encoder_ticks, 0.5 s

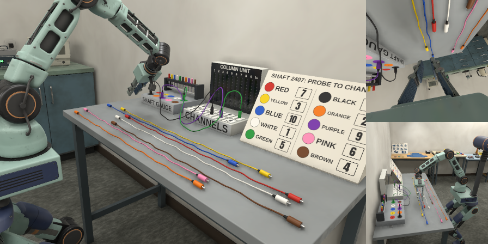R joints -6 31 -6 97 59 67 58, 545 224 119, 1 76 -65, -100 -1 -2, 24. Torso joints 223. Base. Camera -111 -848 402, 63 70 -33, 75 -66 3
1977,2403,1975,3146,2721,2814,2708,24,223,0,0,2048

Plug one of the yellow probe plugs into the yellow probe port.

1940,2463,1993,3176,2792,2738,2661,24,223,0,0,2048
